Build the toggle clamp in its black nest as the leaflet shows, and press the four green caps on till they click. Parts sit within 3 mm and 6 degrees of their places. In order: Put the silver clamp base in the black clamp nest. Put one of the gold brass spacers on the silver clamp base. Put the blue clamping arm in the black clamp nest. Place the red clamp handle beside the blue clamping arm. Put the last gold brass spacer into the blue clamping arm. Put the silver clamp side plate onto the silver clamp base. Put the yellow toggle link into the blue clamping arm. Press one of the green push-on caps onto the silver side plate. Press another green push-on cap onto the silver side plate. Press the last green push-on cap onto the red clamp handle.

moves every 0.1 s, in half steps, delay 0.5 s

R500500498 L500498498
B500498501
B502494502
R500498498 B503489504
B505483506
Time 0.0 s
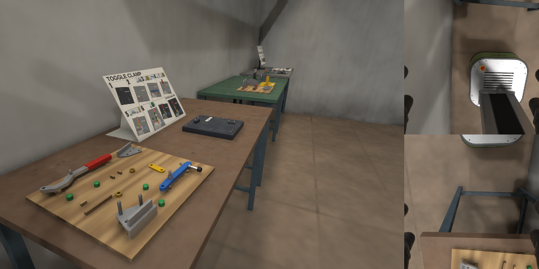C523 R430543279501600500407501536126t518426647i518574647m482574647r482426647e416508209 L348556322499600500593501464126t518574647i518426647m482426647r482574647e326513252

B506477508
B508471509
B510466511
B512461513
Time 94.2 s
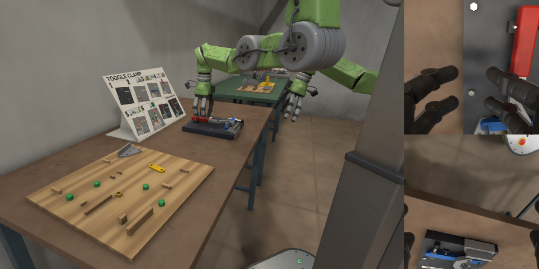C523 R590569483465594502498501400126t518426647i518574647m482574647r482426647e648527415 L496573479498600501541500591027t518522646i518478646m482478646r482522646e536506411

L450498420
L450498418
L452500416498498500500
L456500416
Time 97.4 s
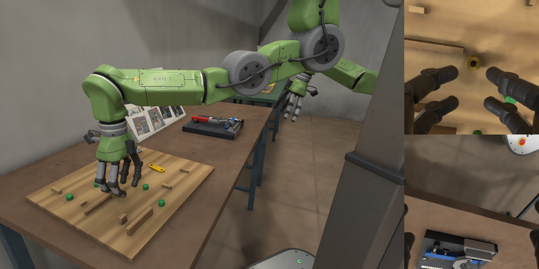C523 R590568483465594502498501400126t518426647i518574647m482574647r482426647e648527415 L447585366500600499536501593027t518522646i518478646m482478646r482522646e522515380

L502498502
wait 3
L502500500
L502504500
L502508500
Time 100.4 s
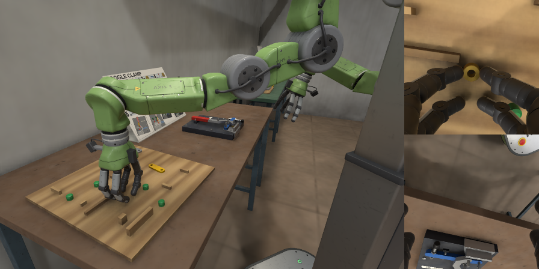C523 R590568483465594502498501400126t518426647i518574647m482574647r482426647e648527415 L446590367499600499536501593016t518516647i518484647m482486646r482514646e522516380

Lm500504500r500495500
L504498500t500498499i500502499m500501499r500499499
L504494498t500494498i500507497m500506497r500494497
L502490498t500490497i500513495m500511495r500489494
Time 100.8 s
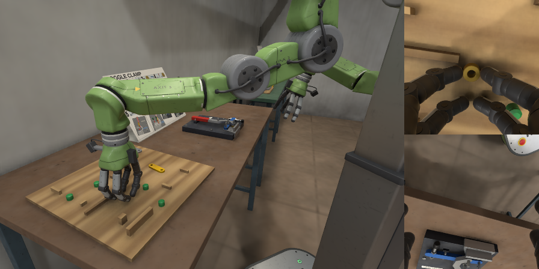C523 R590568483465594502498501400126t518426647i518574647m482574647r482426647e648527415 L446590367499600499536501593017t518516647i518483646m482491646r482509646e522516381

L502482498t500490496i500514495m500513494r500487494
L502476500
L502468502t500491497
L502462506500502500500t500495498i500510497m500508497r500492497
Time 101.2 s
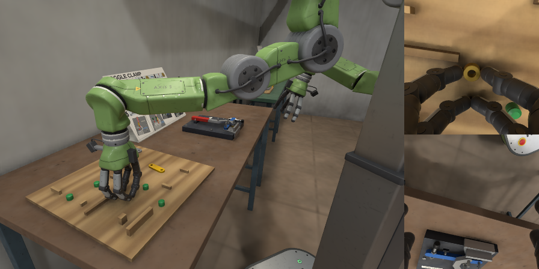C523 R590569483465594502498501400126t518426647i518574647m482574647r482426647e648527415 L447590367500600499536501593016t518516646i518484647m482493646r482507647e522516381

L501456516500506500500t500497499i500506498m500504498r500496498
L501454526500508500500
L500458538500512500500t500495499m500505498r500495498
L504464550500516498500t500494498i500508497m500507497r500493497
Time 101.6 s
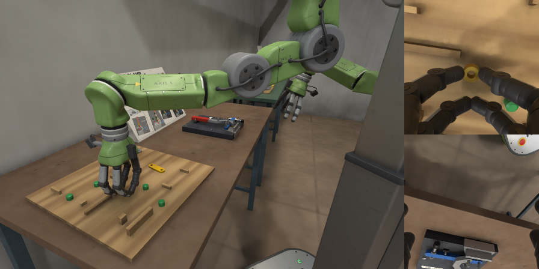C523 R590568483465594502498501400126t518426647i518574647m482574647r482426647e647527415 L447587366499600499536501593013t518514646i518485646m482494646r482505646e522515381

L507470564500520498500t500495498i500506498m500505498r500494498
L509476572500522500500
L514488583502526500500t500494498i500508497m500507497r500493497
Re500498500 L518494589502528500500i500510497m500508497r500492497e511516521
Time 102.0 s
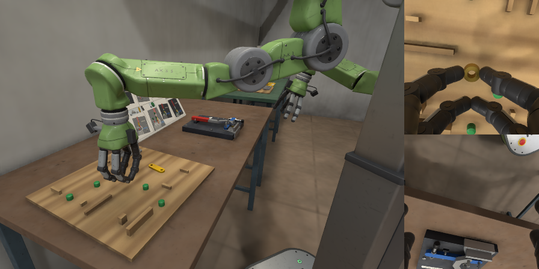C523 R590568483465594502498501400126t518426647i518574647m482574647r482426647e647527415 L446578370499600499540501592014t518515646i518485646m482494646r482506646e523512382

L522498589502528498500i500508497m500507497r500493497
L526500587500528498500i500509497m500508497r500492497
L530500587500528500500t500492497i500511496m500509496r500491495
L534500588502528500500i500512496m500511496r500489495
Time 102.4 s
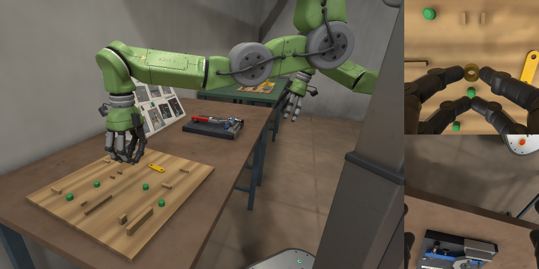C523 R590568483465594502498501400126t518426647i518574647m482574647r482426647e648527415 L448572384499600499553502585014t518514646i518485646m482494646r482506646e525510385

L538498586502528500500t500495498i500508497m500507497r500493497
L542498584502530500500t500494498i500509497m500508497r500492497
L544500582502530498500i500507498m500507497r500493497
L546500580502528498500t500493497i500509497m500508496r500492496
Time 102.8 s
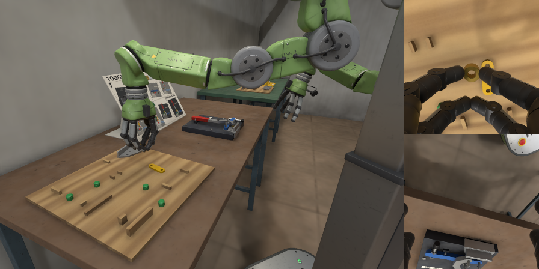C523 R590568483465594502498501400126t518426647i518574647m482574647r482426647e648526415 L452572403499600499569501572013t518514647i518485646m482494646r482506646e528512390

L551498576502528500500t500492497i500510497m500509496r500491496
L555494571502528500500t500494497i500509496m500508496r500492496
L555494569500530498500t500493497i500511496m500509496r500491496
L557496569500530498500t500492497i500512495m500510495r500489495
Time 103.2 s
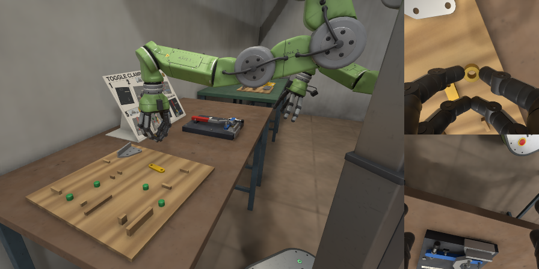C523 R590569483465594502498501400126t518426647i518574647m482574647r482426647e648526415 L461572424499600499584501553013t518514647i518485646m482494646r482506646e532512394

L561498567502530500500t500491496i500513495m500512494r500488494
L565500563502528500500
L571500561502530498500
L575500559500530498500
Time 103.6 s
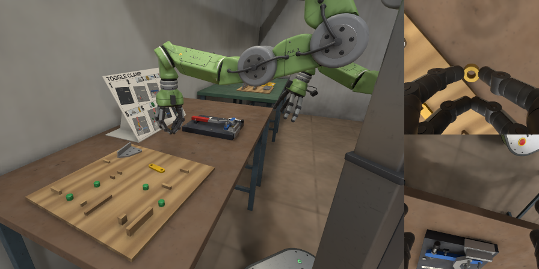C523 R590569483465594502498501400126t518426647i518574647m482574647r482426647e648526415 L470572438499600499593501537013t518514646i518485647m482494646r482506646e535512396

L576500555500530498500
L576500551502530498500
L576500545502528498500
L572500539502526500500
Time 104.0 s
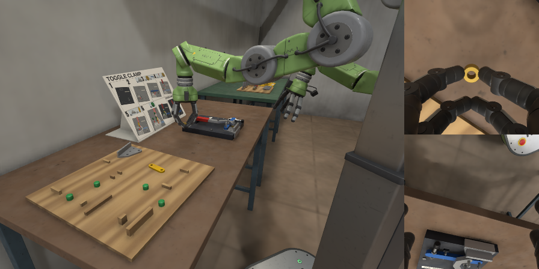C523 R590569483465594502498501400126t518426647i518574647m482574647r482426647e648526415 L483572452499600500599502516013t518514646i518485646m482494646r482505646e538511398

L569502533500524500500
L565500529500522498500t500493498i500511496m500509496r500490496
L557500523500520498500t500494498i500510497m500508497r500492496
L551500516502518498500t500497499i500506498m500504498r500496498
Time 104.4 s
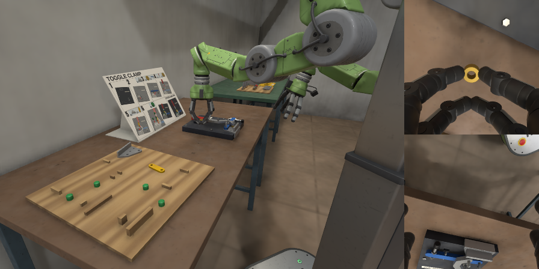C523 R590569483465594502498501400126t518426647i518574647m482574647r482426647e648526415 L499572464499600500600501494013t518514646i518485646m482494646r482505646e542511400

L546500512502516498500i500505498
L540500512500514500500r500495498
L530502509500510500500
L520504505500508500500
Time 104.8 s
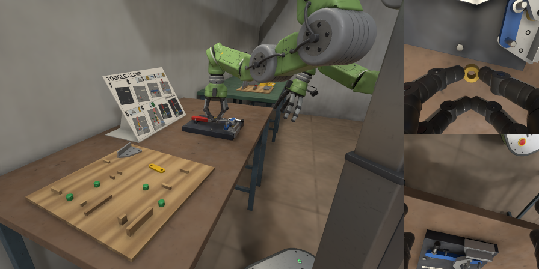C523 R590569483465594502498501400126t518426647i518574647m482574647r482426647e648526415 L513572471499600500597501477013t518514646i518485646m482494646r482506646e544511401

L510506500
L504506500
L502504500502500498500
hold
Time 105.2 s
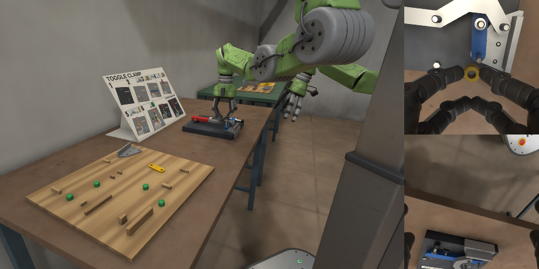C523 R590569483465594502498501400126t518426647i518574647m482574647r482426647e648526415 L522573474499600500594501466014t518515646i518485646m482494646r482506646e546511401

hold
hold
L500498498
hold
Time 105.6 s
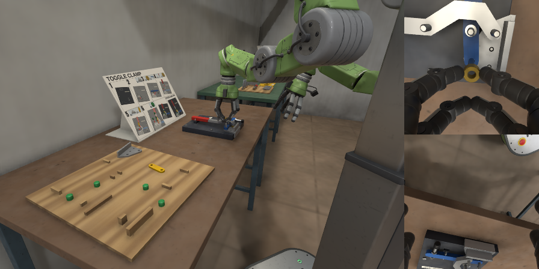C523 R590569483465594502498501400126t518426647i518574647m482574647r482426647e648526415 L524574475499600500593501464014t518515646i518485646m482494646r482506646e547511401

L498498496
hold
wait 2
L500500498
hold
